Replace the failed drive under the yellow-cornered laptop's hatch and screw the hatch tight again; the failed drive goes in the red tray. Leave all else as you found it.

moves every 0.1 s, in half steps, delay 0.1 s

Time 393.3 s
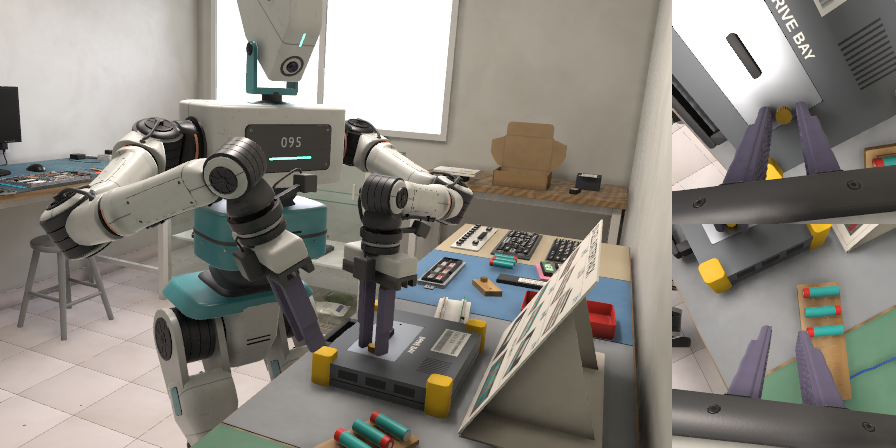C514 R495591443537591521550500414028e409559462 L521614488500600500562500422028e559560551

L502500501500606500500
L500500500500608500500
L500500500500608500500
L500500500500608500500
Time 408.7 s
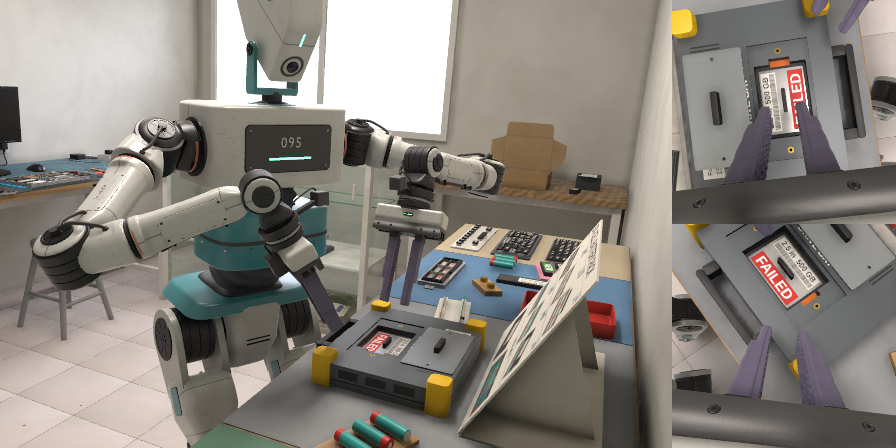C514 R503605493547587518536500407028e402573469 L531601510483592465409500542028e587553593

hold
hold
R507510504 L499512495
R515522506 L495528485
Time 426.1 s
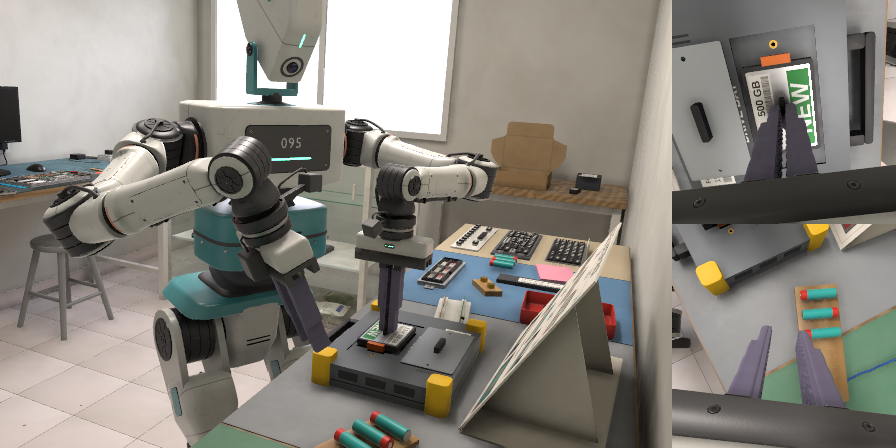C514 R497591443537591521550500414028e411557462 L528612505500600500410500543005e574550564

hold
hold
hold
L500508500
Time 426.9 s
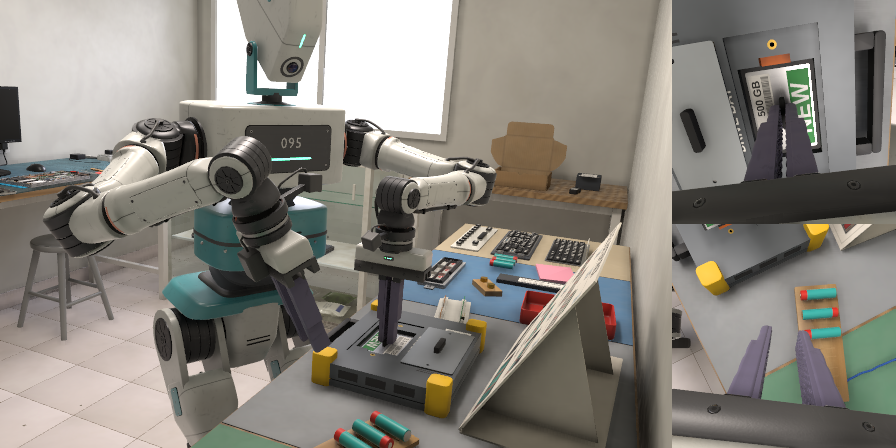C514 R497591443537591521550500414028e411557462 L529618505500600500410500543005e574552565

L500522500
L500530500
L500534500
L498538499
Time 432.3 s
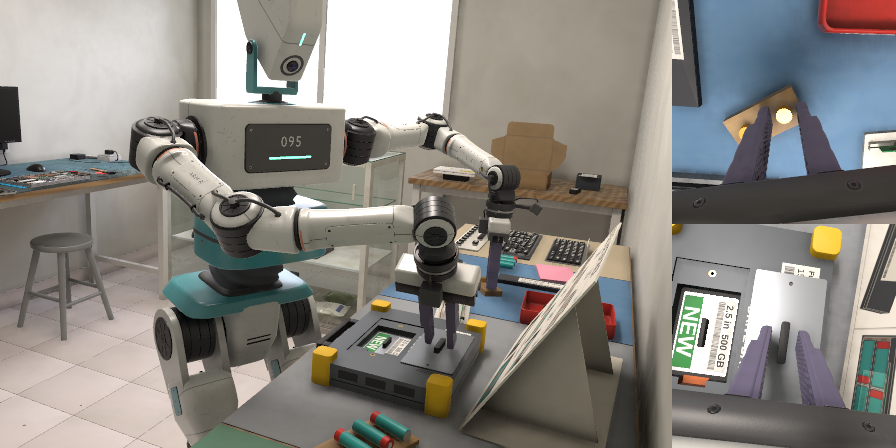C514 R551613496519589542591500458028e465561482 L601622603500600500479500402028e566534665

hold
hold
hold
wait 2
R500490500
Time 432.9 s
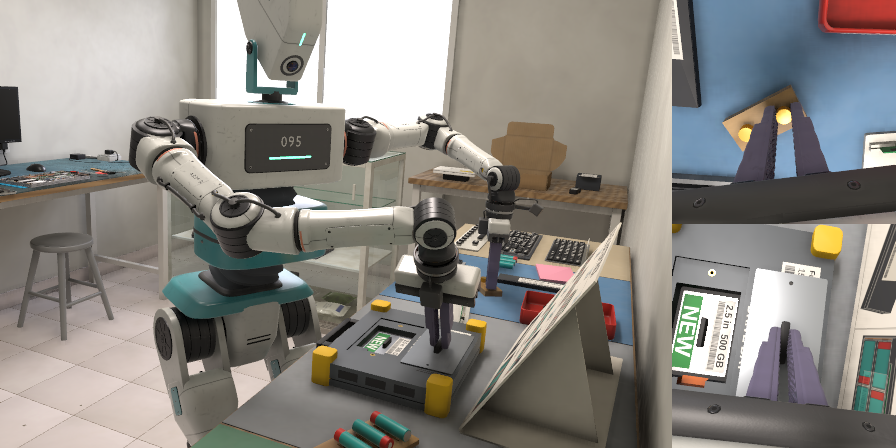C514 R551613496519589542591500458009e465561482 L601622603500600500479500402016e566534665

R498480499
R491474504
R478476510
R463486516e464524479
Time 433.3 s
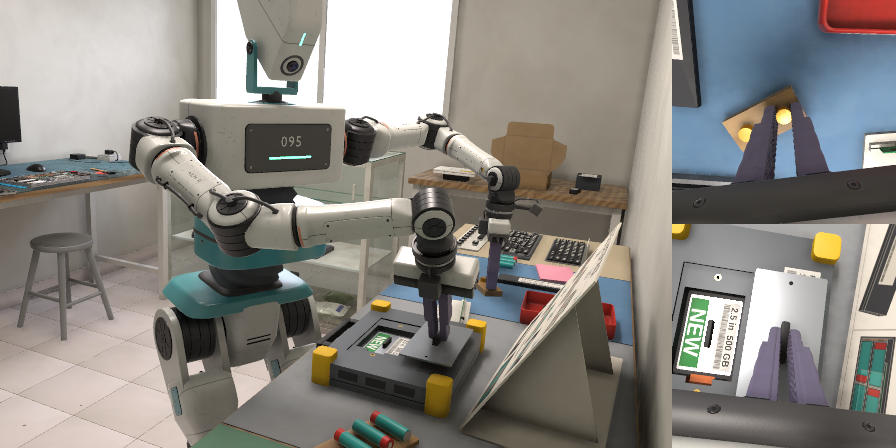C514 R550609496519589541591500458009e464560481 L601622603500600500479500402016e566534665

R453496522
R451500525
R449498524
R443502527502500501500
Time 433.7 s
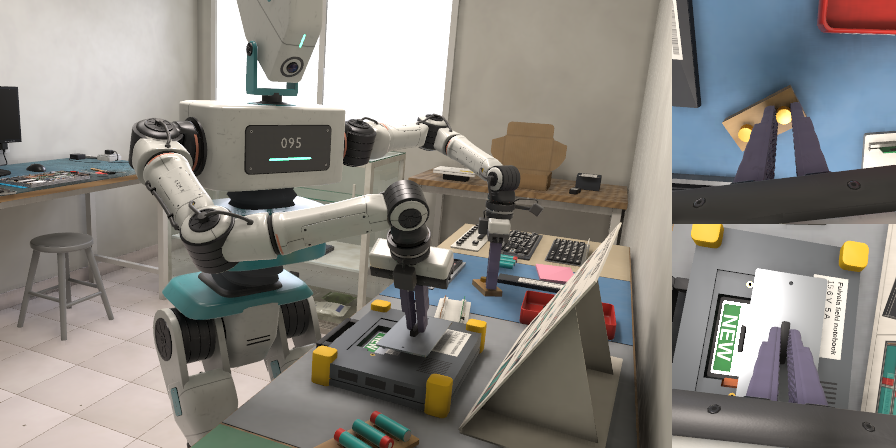C514 R540608501519589541591500458009e455566476 L601622602500600500479500402016e566534665

R440506528
R459516520
R481524510
R495522504
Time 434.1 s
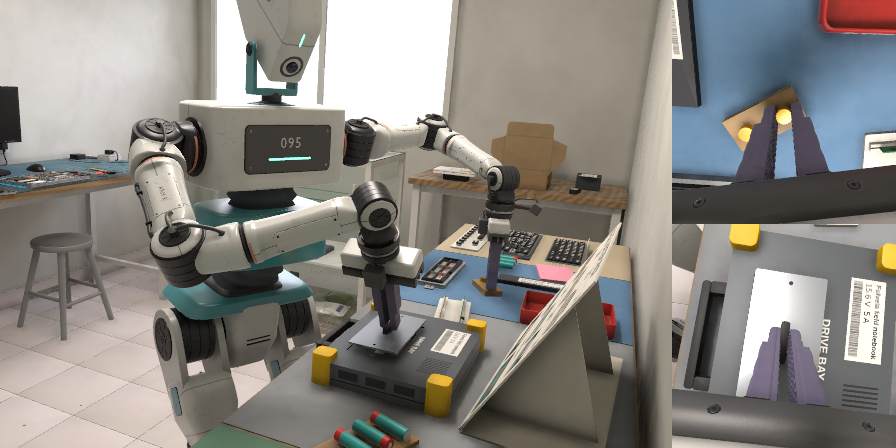C514 R529610506519589542591500458009e445571473 L601622603500600500479500402016e566534665

R500514500
R501508498
R500508500
hold
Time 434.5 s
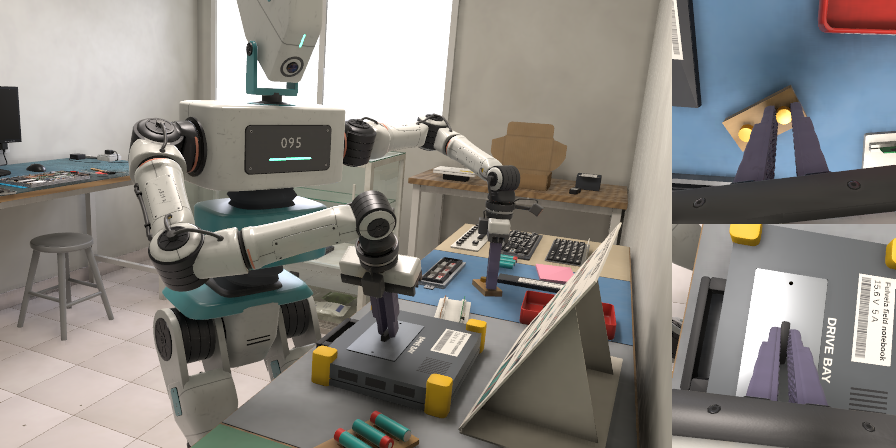C514 R529613506519589542591500458009e444572473 L601622603500600500479500402016e566534665

hold
hold
hold
R500502500500500500519
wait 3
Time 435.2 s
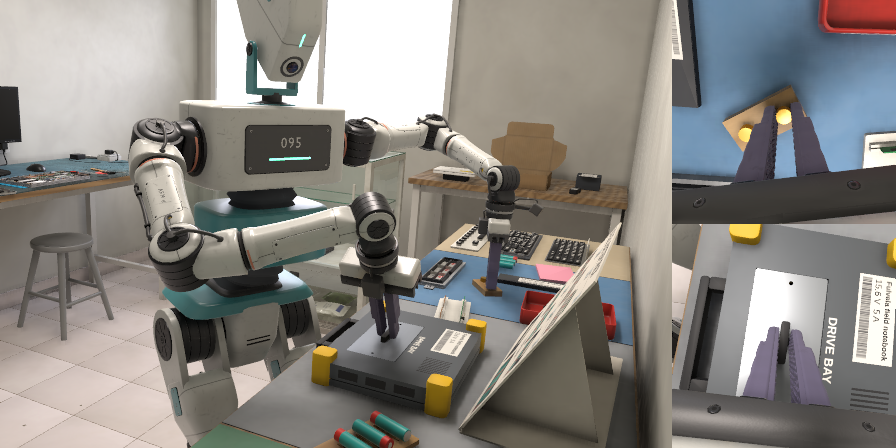C514 R529614506519589542591500458024e444573473 L601622603500600500479500402016e566534665

hold
hold
R500486500 L500484500
R500462500 L500454500
R493444484498504499500 L491428488500496500500
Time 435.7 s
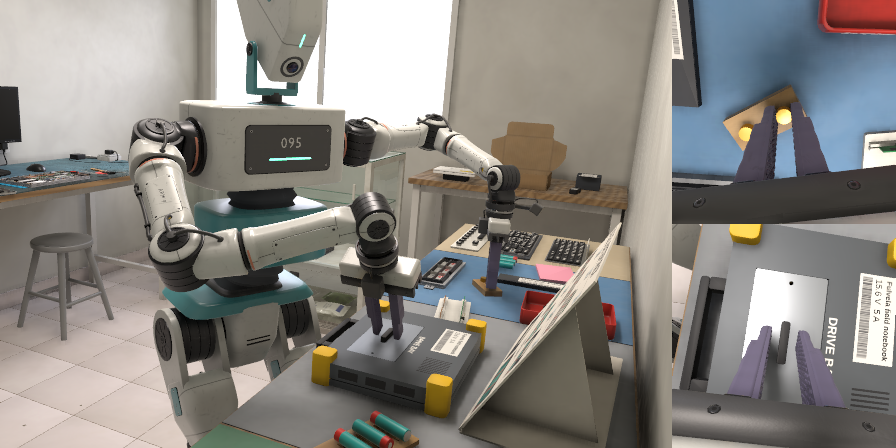C514 R529613506519589542591500458028e444572473 L601621602500600500479500402016e565534666

R478440458497512501500 L473414466500492500500
R464452431498520503500 L453428441500488500500
R458470416498522503500 L434462418501482503500
R455482410498524503500e444494482 L425488406501478503500
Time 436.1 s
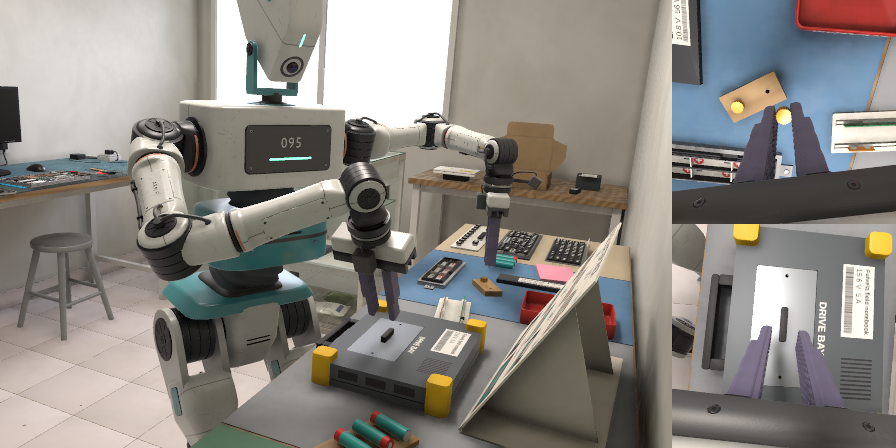C514 R525601497522590539587500450028e439567469 L596604595501600500485500401016e566534665

R454484407499526502500 L422496402500478500500
R453484406497526501500 L422498400500478500500
R453484406497526501500 L421498401499478502500
R453484406499526502500 L421498401499476502500e552522389
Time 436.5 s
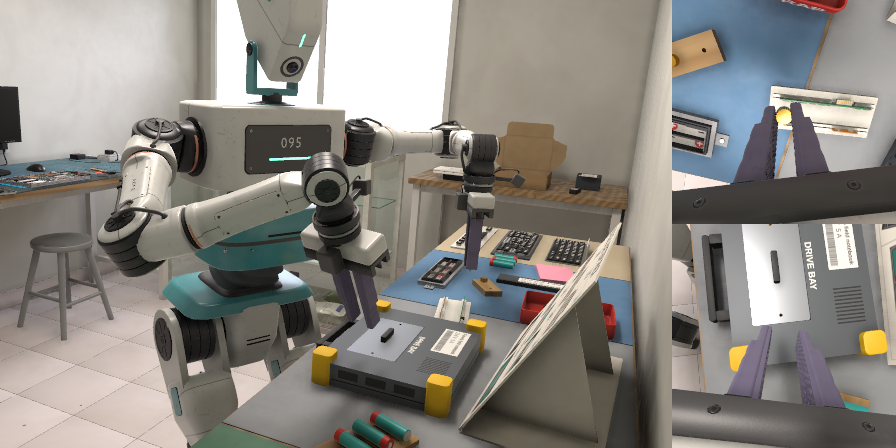C514 R514597477528590533576500435028e427564465 L579602574501600501501501400016e579539649

R452484408499526502500 L422498400497476501500e542516374
R453484409499524502500 L423498401498478499500e532516368
R455484410498524499500 L422498402499478502500e519516366
R461488423498522499500 L421498401499476502500e507508363
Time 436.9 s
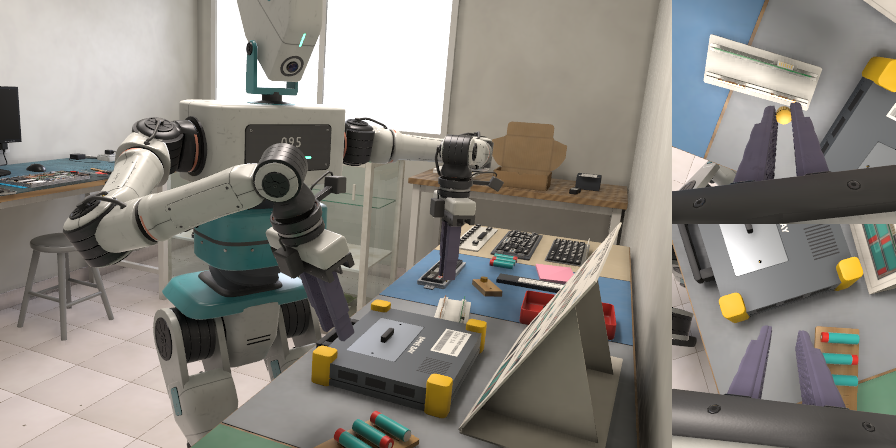C514 R504593456533591526561501421028e416560463 L561602553501600501518500402016e589544621

R469490441500518500500 L422496400499476502500e492506362
R481492464500510500500 L424496403497478501500
R492498486 L429498411497480501500
R499500497 L445508431498484499500
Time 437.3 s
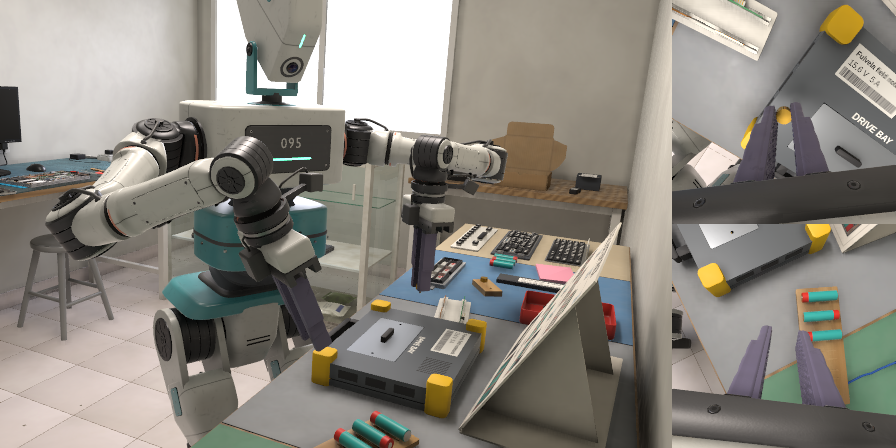C514 R497591443537590522551500414028e411558462 L544601531500600501535501406016e587545591

L471524462
L489528487497498501500
L498516499499498502500
hold
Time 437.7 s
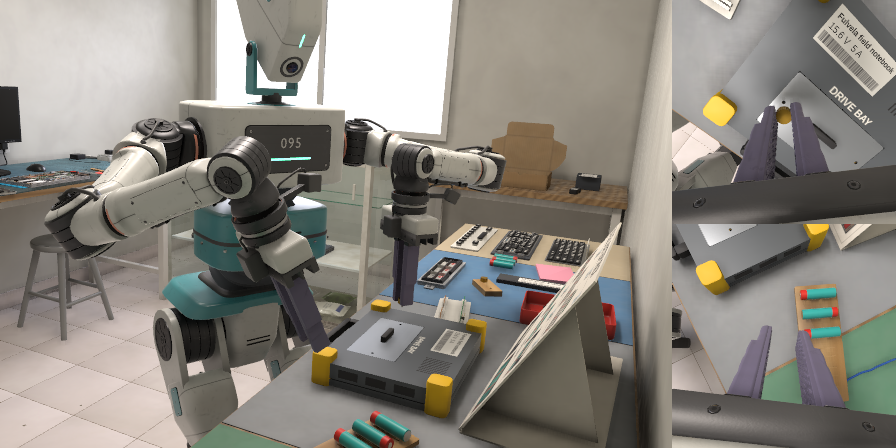C514 R497591443537591521550500414028e411558462 L536605521500600500542500409016e583548579

hold
L500510500500492500500
L500520500500482500500
L502524501500480500500
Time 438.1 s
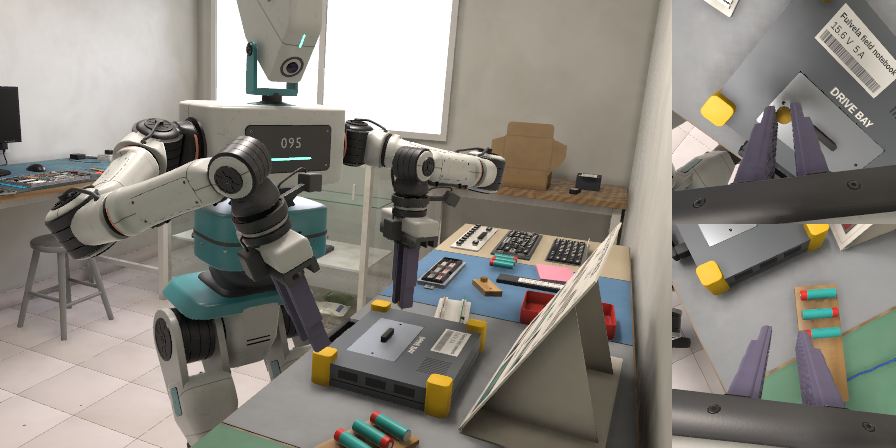C514 R497591443537591521551500414028e411558462 L536606521500600500545500411016e583548579

L502524501500480500500
L499522502
L499518502
L500514500
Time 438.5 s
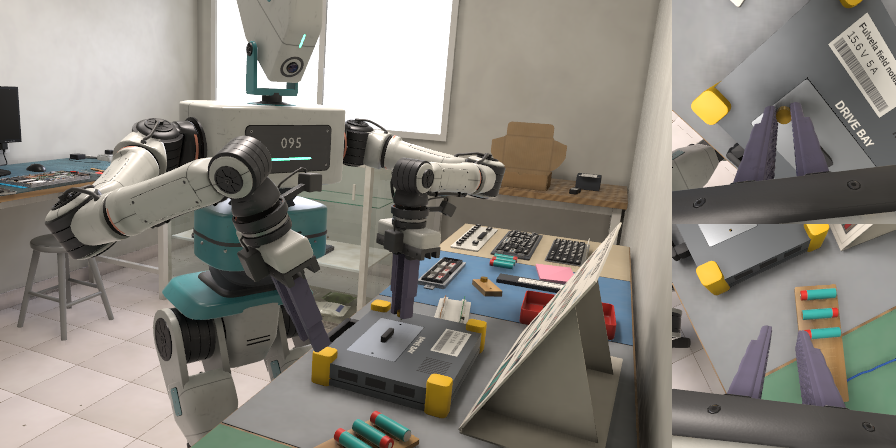C514 R497591443537591521551500414028e411558462 L536612521500600501556501417016e583551580

L500514500
hold
hold
hold
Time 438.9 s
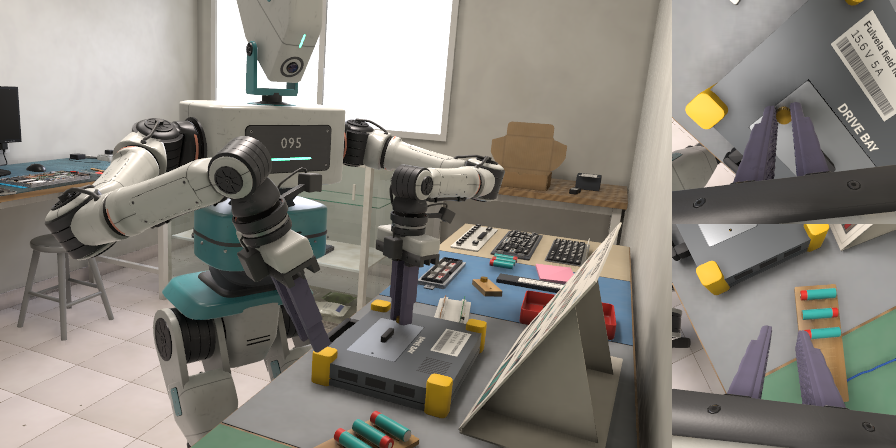C514 R497591443537591521551500414028e411558462 L536614521500600500556500417016e583552580

L500502500500544500500
L500502500500590500500
L499502502500608500500
L499502502500610500500
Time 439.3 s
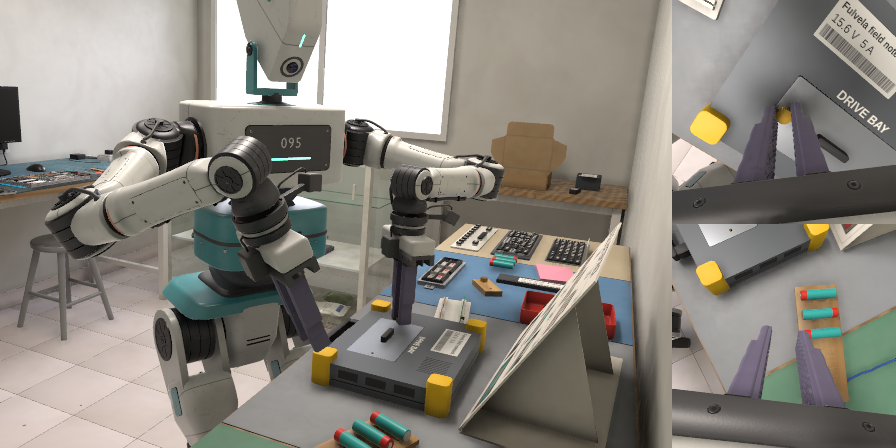C514 R497591443537591521551500414028e411558462 L536614521500600500526500403016e583552580

L499502502500608500500
L499502502500608500500e503486502
L499502502500608500500
L499502502500608500500
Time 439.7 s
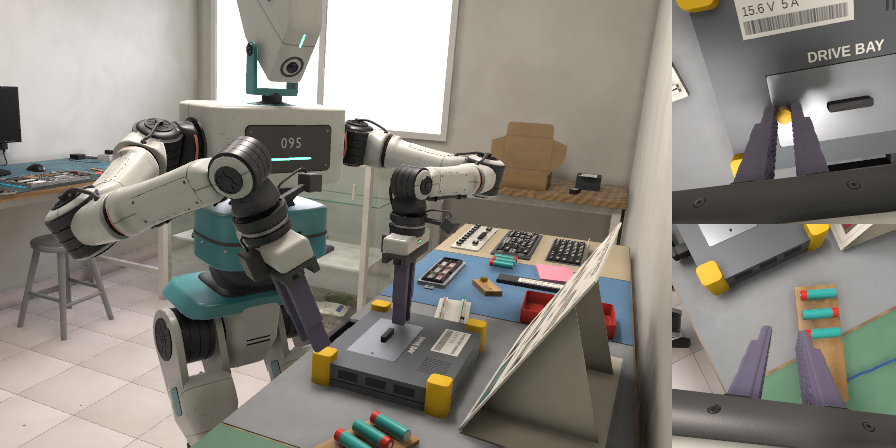C514 R497591443537591521551500414028e411558462 L536614521500600500446500416016e583550580

L499502502500610500500
L499502502502610501500
L499502502502608501500
L501502503500608500500
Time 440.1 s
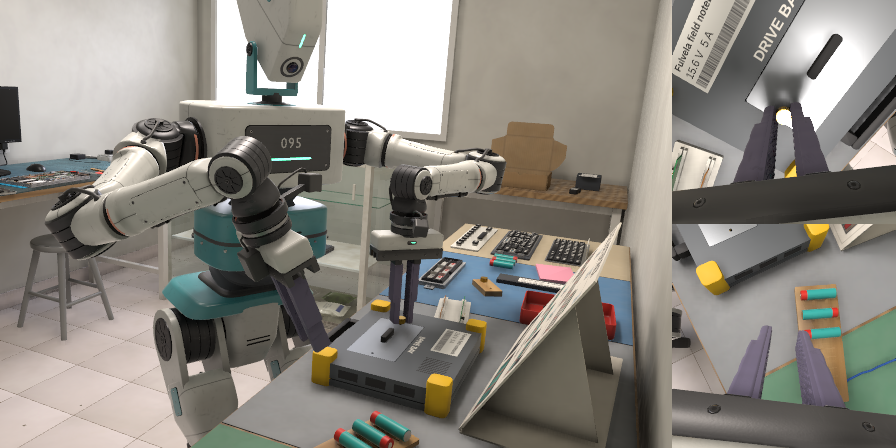C514 R497591443537591521551500414028e411558462 L536614521500600500402500482016e583548580

L501502503500608500500
L501502503502608501500
L501502503502610501500e499490497
L501502503501610498500
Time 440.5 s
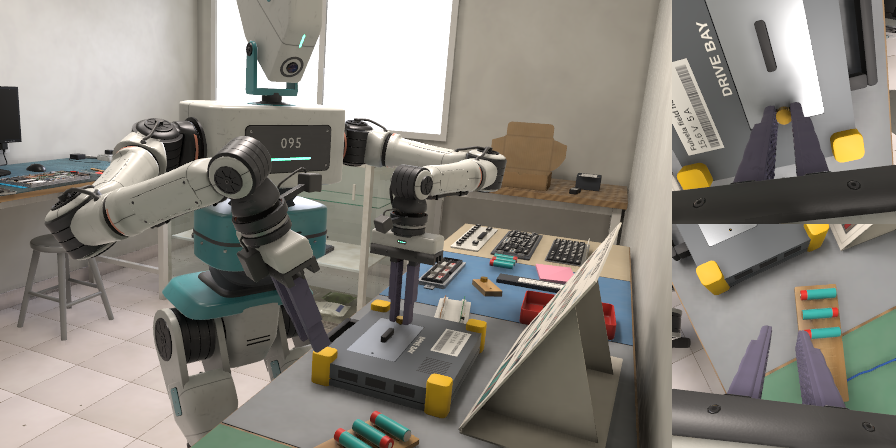C514 R497591443537591521551500414028e411558462 L536614521500600499420500560016e584547580

L501502503501608498500
L502502501500608500500
L502502501500608500500
L502502501501608498500
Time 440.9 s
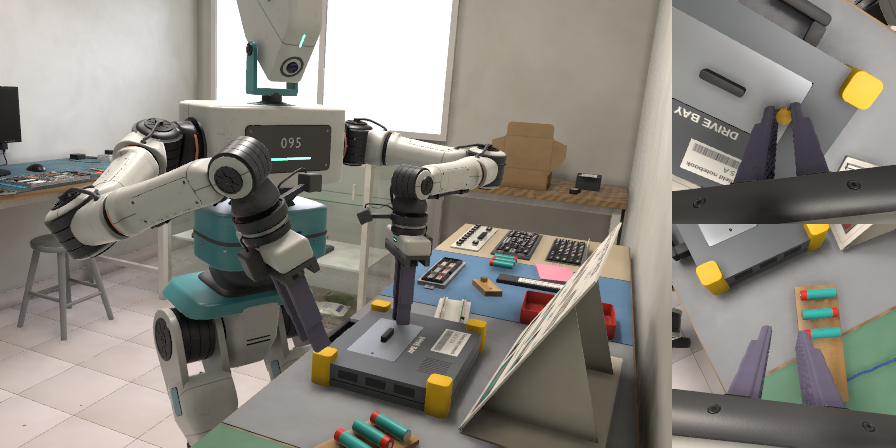C514 R497591443537591521551500414028e411558462 L536614521500600499490501600016e584546580

L502502501501608498500
L502502501501608498500
L502502501501608498500e501486498
L502502501500610500500
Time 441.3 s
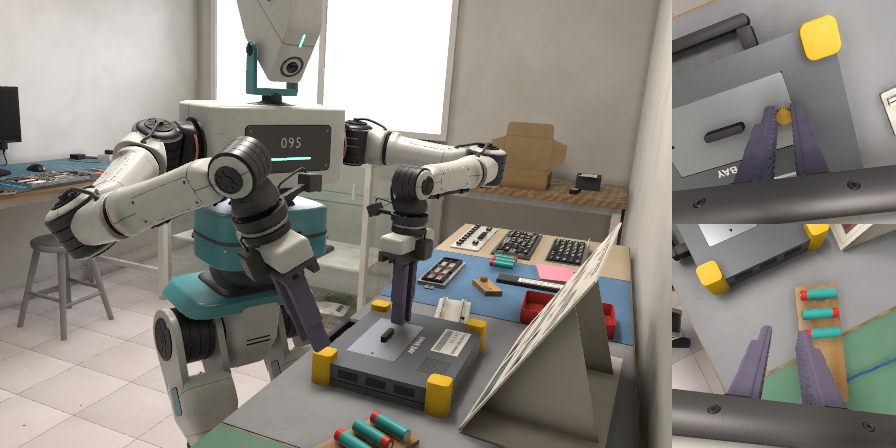C514 R497591443537591521551500414028e411558462 L536614521499600500566501575016e584545580

L502502501500610500500
L500502500501608498500
L500502500500608500500
L500502500500602500512
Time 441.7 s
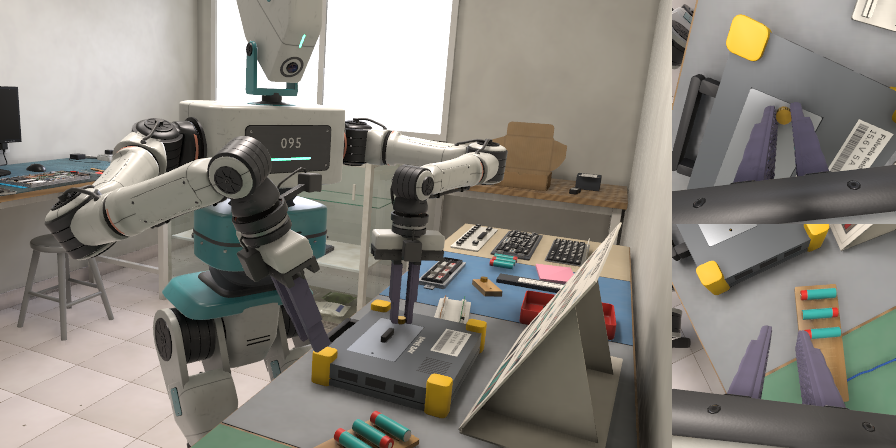C514 R497591443537591521551500414028e411558462 L536614521500600500600500502016e584543579

L500502500498570499500
L500502500500534500500
L500502500500512500500
L500500500
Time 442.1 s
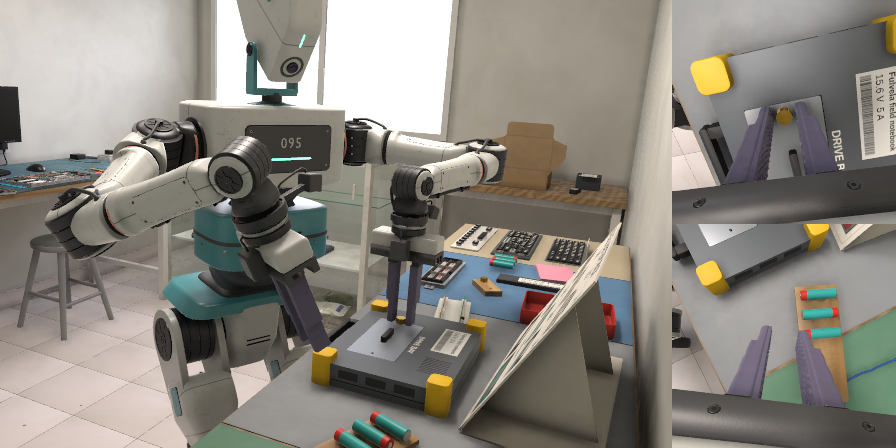C514 R497591443537591521551500414028e411558462 L536615521500600500587500450028e584543580

hold
hold
hold
hold
L500498500500454500500
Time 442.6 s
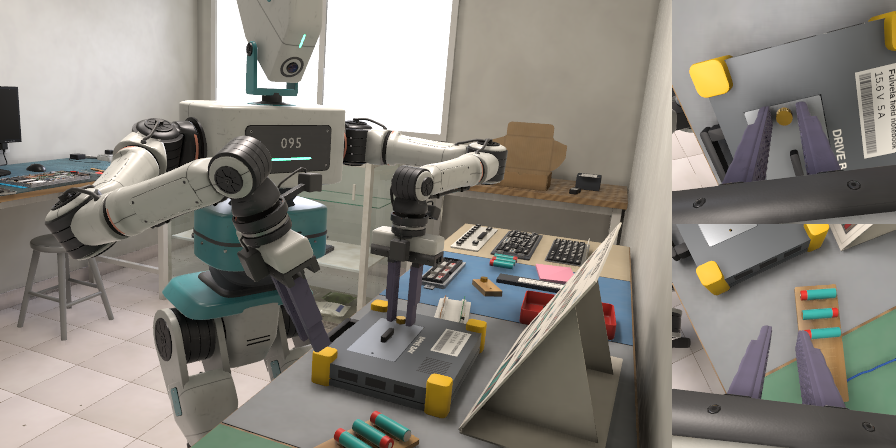C514 R497591443537591521551500414028e411558462 L536615521500600500586500449028e584543580

L500498500500408500500
L500500500500392500500
L500502500500390500500e498498496
L500500500500390500500
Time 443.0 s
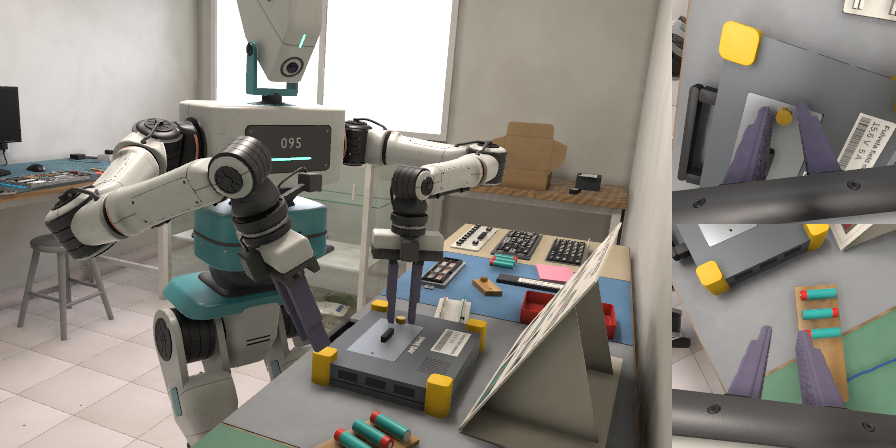C514 R497591443537591521551500414028e411558462 L536615521500600500599500512028e584544580

L500500500500392500500
L500500500500392500500
L500500500500390500500
L500500500500390500500
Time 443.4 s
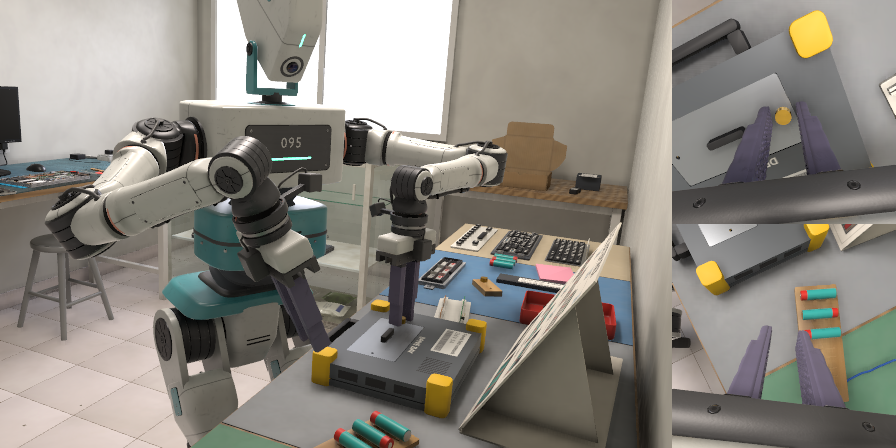C514 R497591443537591521551500414028e411558462 L536614521500600500558500581028e584544580

L500500500500392500500
L500500500500392500500
L500500500500392500500e500500500
L500500500500390500500
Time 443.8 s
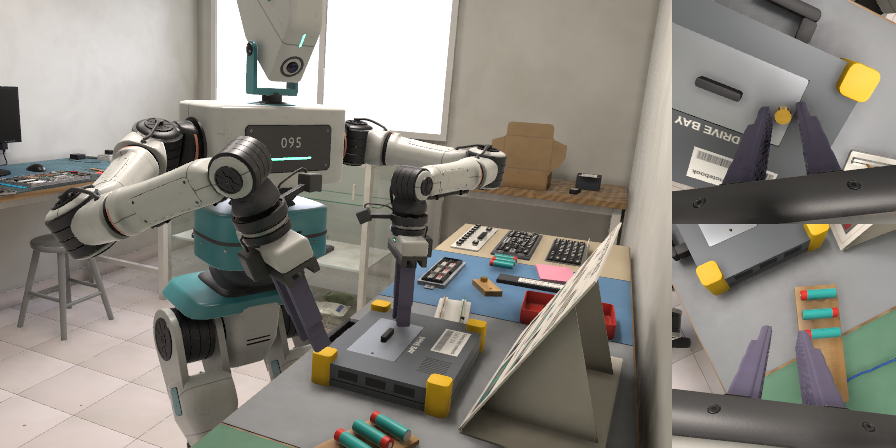C514 R497591443537591521551500414028e411558462 L536615521500600500479500598028e583546580

L498500499498390499500
L500500500498392499500
L500500500500392500500
L500500500500390500500
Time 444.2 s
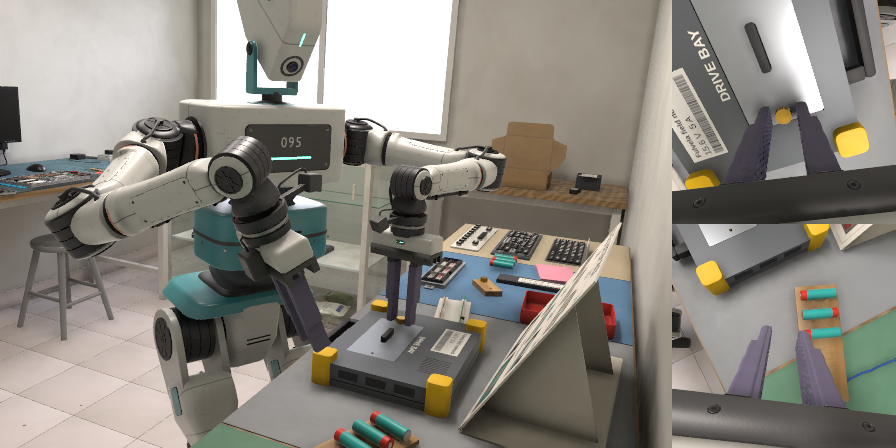C514 R497591443537591521551500414028e411558462 L536614521500600500414500551028e583547580

L500500500500390500500
L500500500500392500500e502502504
L500500500500392500500
L500500500500390500500
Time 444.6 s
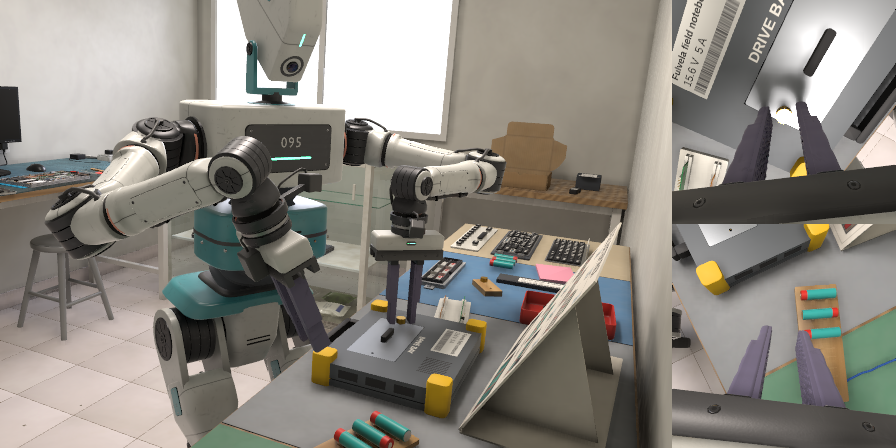C514 R497591443537591521551500414028e411558462 L536614521500600500404500471028e583548580

L500500500500390500500
L500500500500392500500
L500500500498392499500
L500500500500392500500e500500500
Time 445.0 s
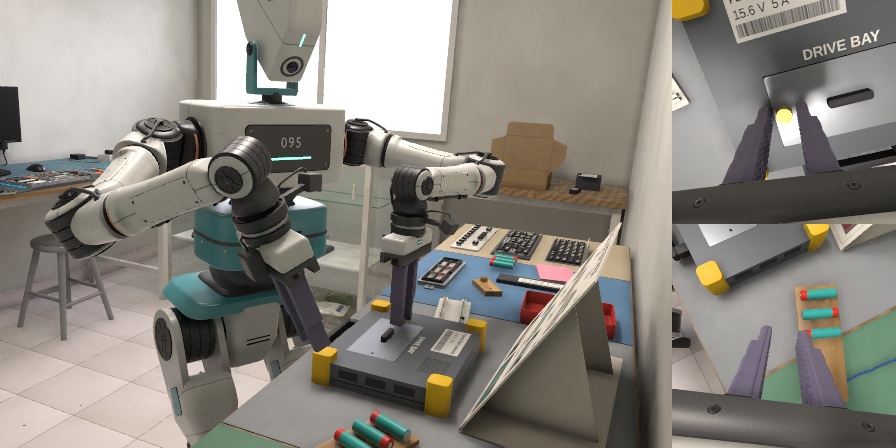C514 R497591443537591521551500414028e411558462 L536614521500600500457500410028e583550580

L500498500500390500500
L500498500500390500500
L500500500500398500484
L500500500500430500500
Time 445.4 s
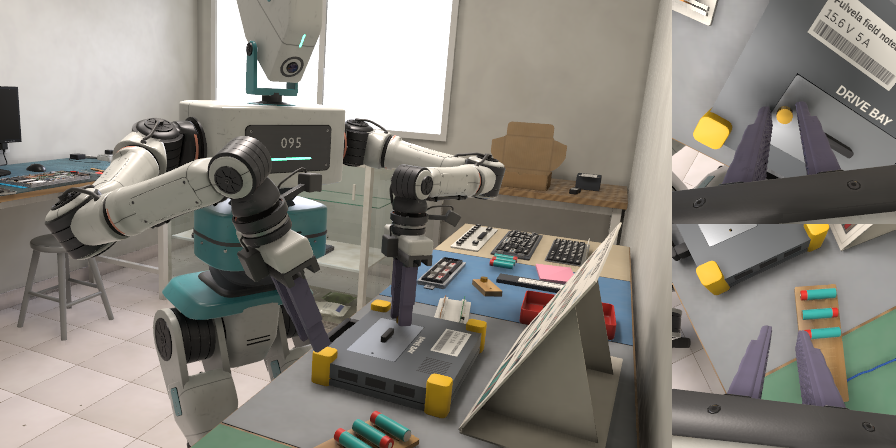C514 R497591443537591521551500414028e411558462 L536614521500600500537500407028e583551580

L500502500500466500500
hold
L500500500
hold
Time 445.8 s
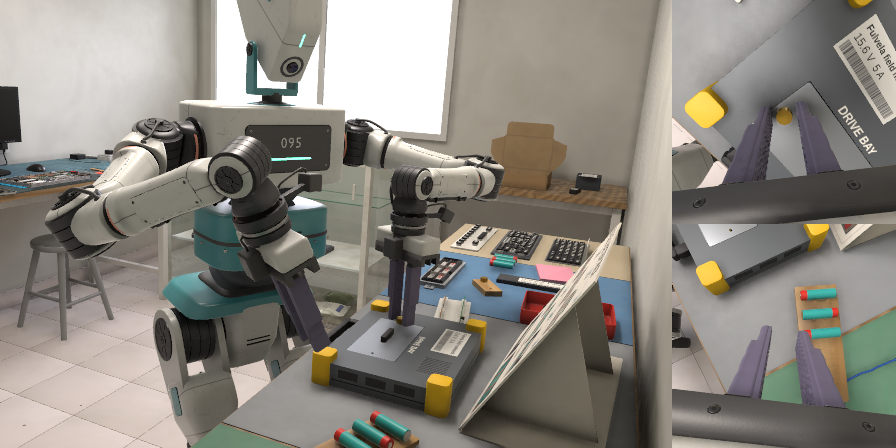C514 R497591443537591521551500414028e411558462 L536614521500600500558500419028e583552580

hold
hold
hold
hold
L500500500502546501500
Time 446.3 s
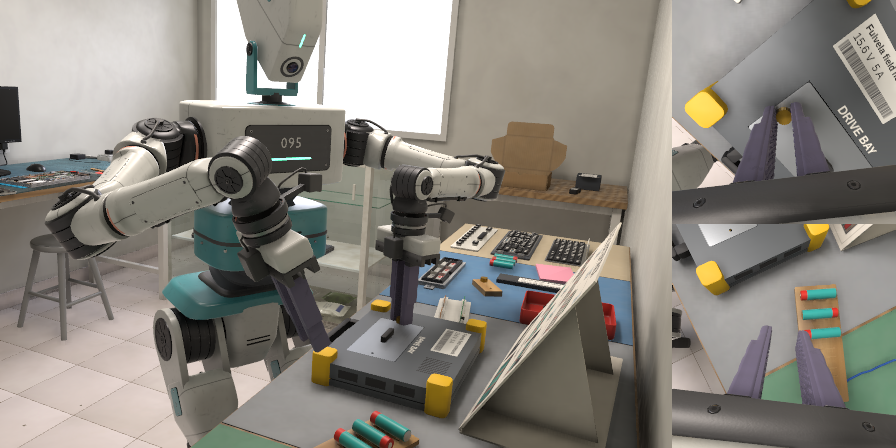C514 R497591443537591521551500414028e411558462 L536614521500600500558500419017e583552580

L500500500502592501500
L499500502500606500500
L499500502500608500500
L499500502500610500500
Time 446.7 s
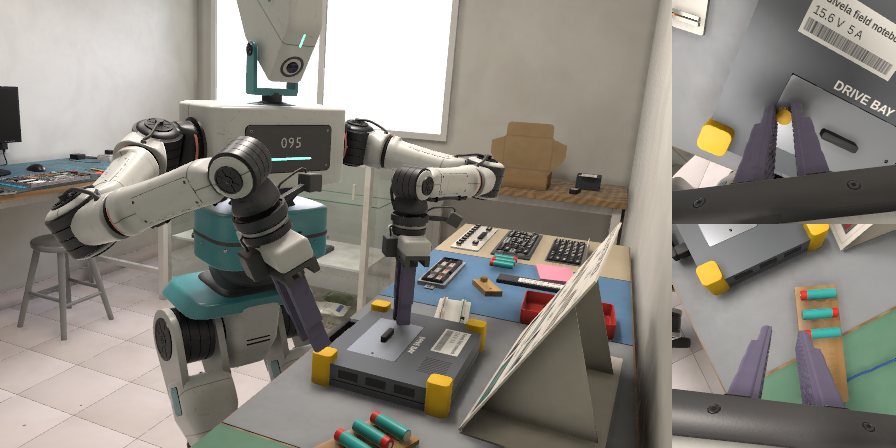C514 R497591443537591521551500414028e411558462 L536614521500600500508500400017e583551580

L499500502500610500500
L499500502500608500500e501486498
L499500502500608500500
L499500502500610500500
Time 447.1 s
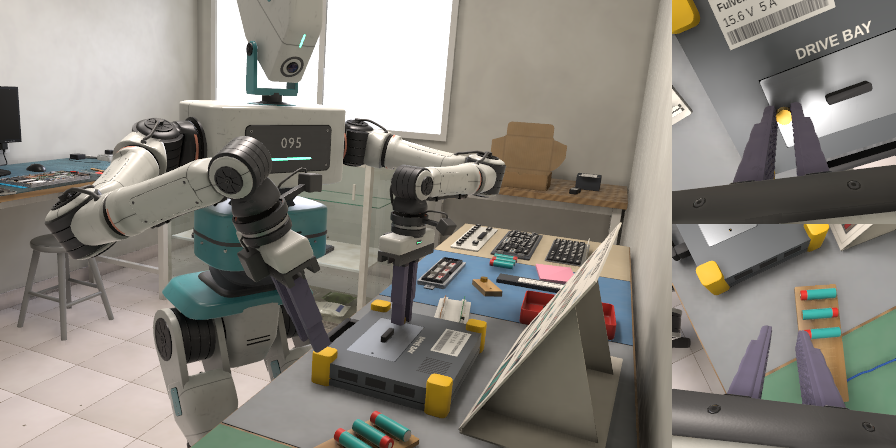C514 R497591443537591521551500414028e411558462 L536614521500600500432500427017e583549580

L499500502500610500500
L499500502500610500500
L501500503500610500500
L501500503500608500500
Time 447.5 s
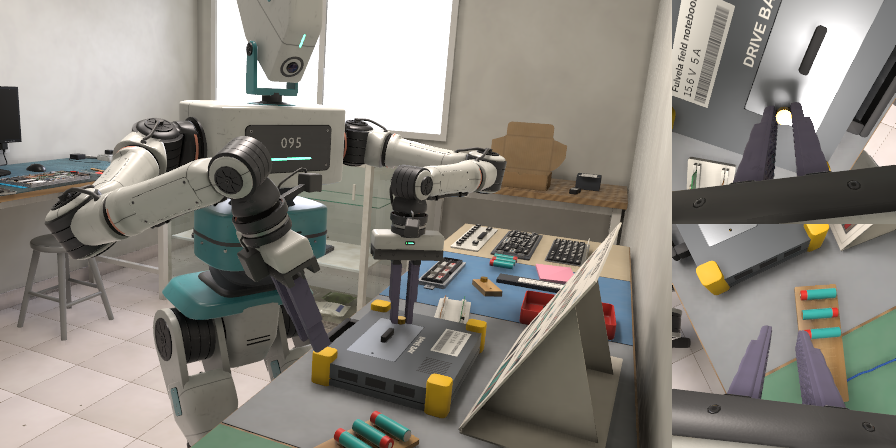C514 R497591443537591521551500414028e411558462 L536614521500600499400500501017e583548580

L501500503501608498500
L501500503501610498500
L501500503501610498500e501486498
L501500503501608498500
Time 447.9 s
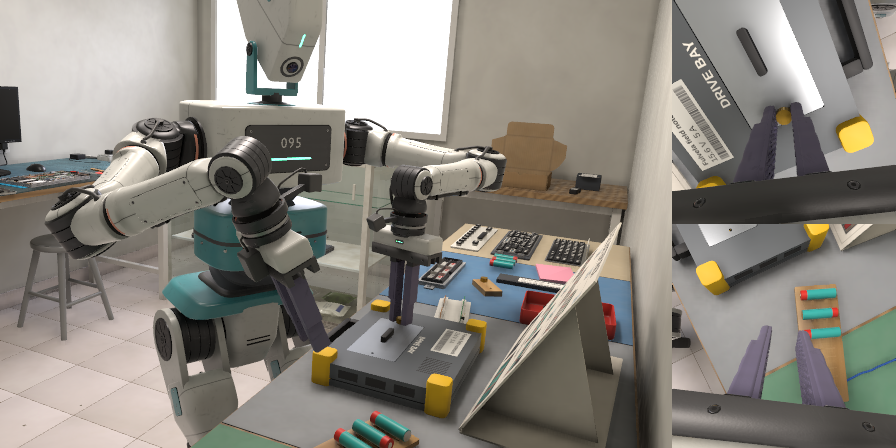C514 R497591443537591521551500414028e411558462 L536614521500600499434501575017e584547580

L502500501501608498500
L502500501503610499500
L502500501500610500500
L502500501500608500500
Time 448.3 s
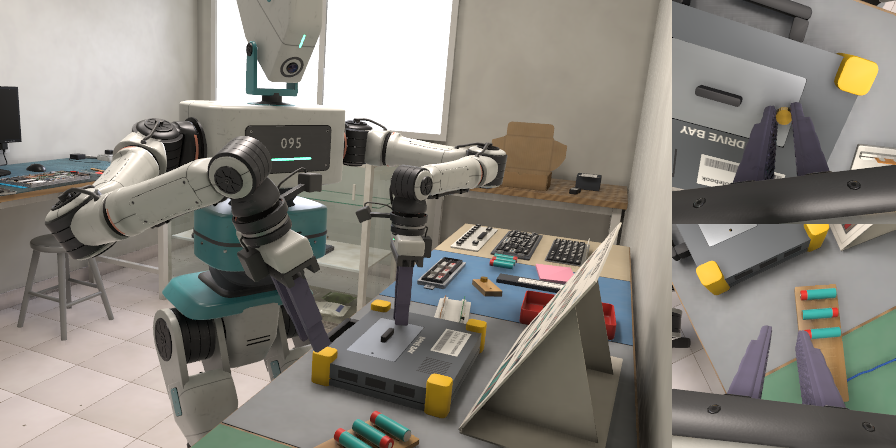C514 R497591443537591521551500414028e411558462 L536614521500600500510500599017e584545580

L502500501501608498500
L502500501501608498500
L500500500500610500500
L500500500500610500500e499488497
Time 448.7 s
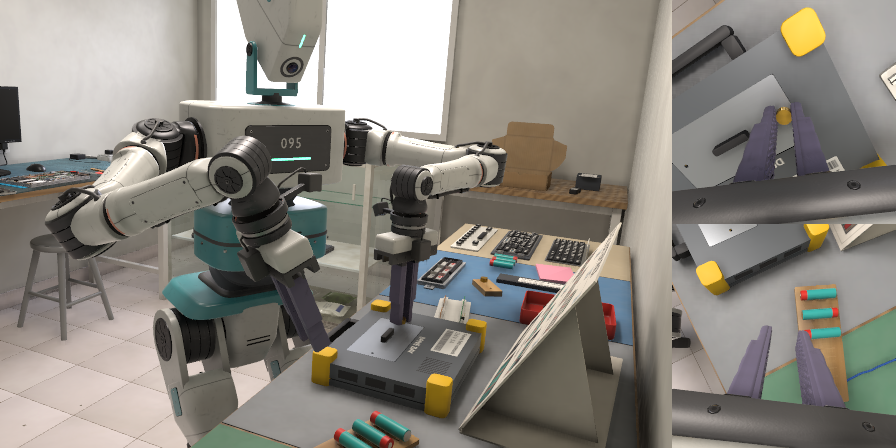C514 R497591443537591521551500414028e411558462 L536614521500600500580500560017e584544580

L500500500500608500500
L500500500500608500500
L500500500500604500512
L500500500500570500500
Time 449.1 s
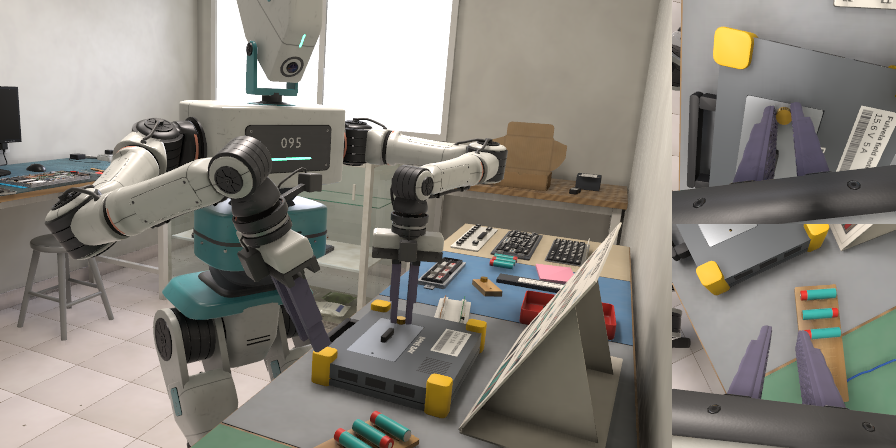C514 R497591443537591521551500414028e411558462 L536614521500600500598500482017e584543580

L500500500500534500500
hold
hold
L500500500500500500500
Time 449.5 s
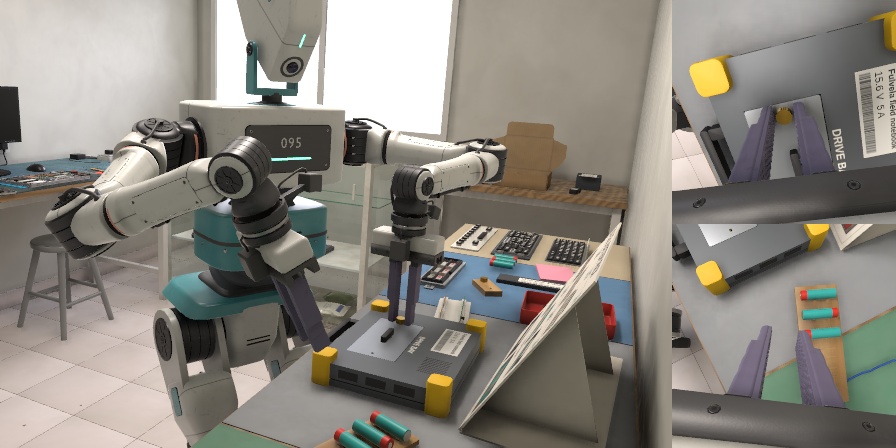C514 R497591443537591521551500414028e411558462 L536614521500600500586501449029e584543580

hold
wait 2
L500500500500454500500
L500500500500408500500
L500500500500392500500
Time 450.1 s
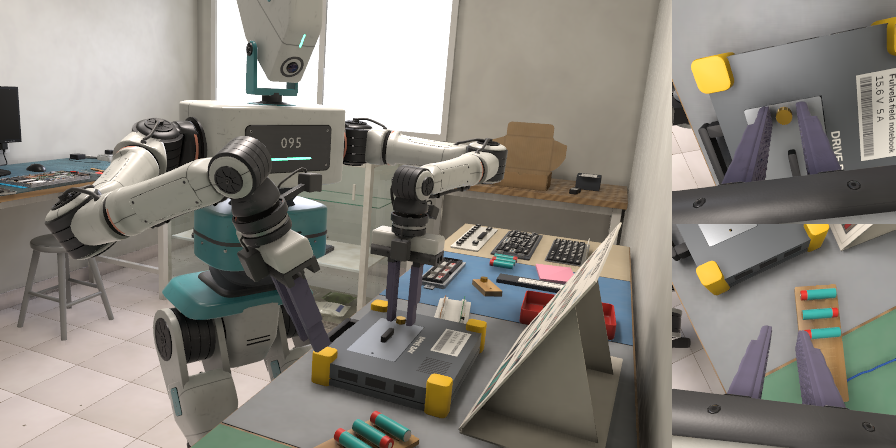C514 R497591443537591521551500414028e411558462 L536614521500600500592501462029e584543580

L500500500500390500500
L500500500500390500500e500498500
L500500500500392500500
L500500500500392500500
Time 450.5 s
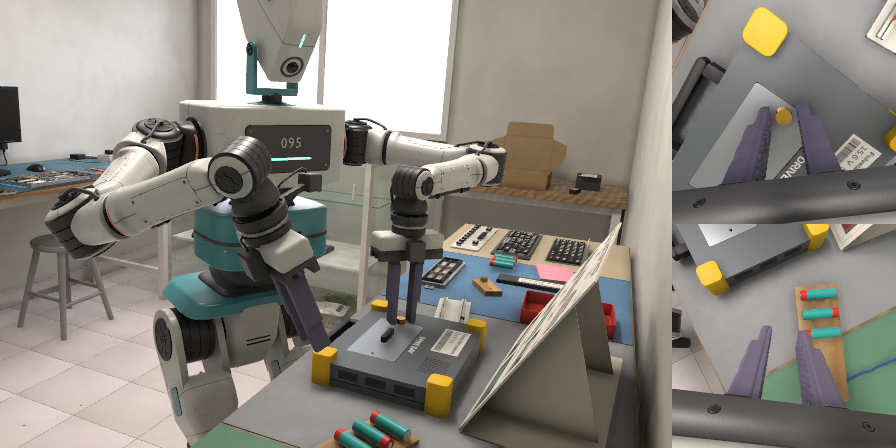C514 R497591443537591521551500414028e411558462 L536615521500600500591500542029e584544580

L500500500500390500500
L500500500500390500500
L500500500500392500500
L500500500500392500500
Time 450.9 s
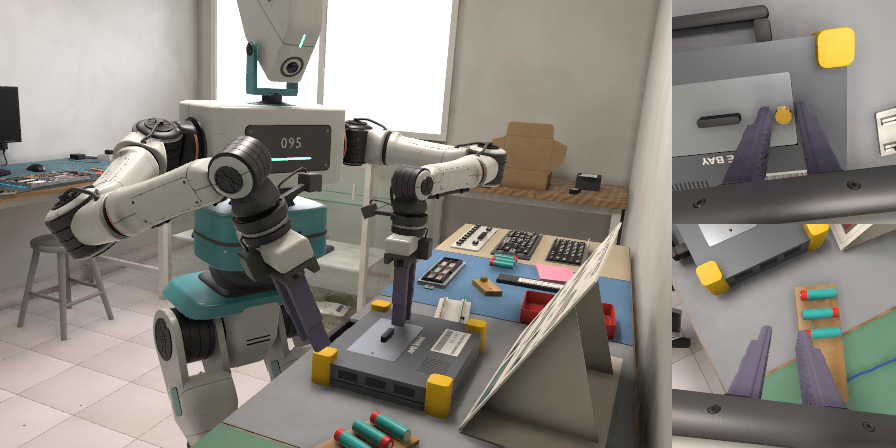C514 R497591443537591521551500414028e411558462 L536614521500600500530500595029e584545580

L500500500500390500500
L500500500500390500500e500500500
L500500500500392500500
L500500500500392500500
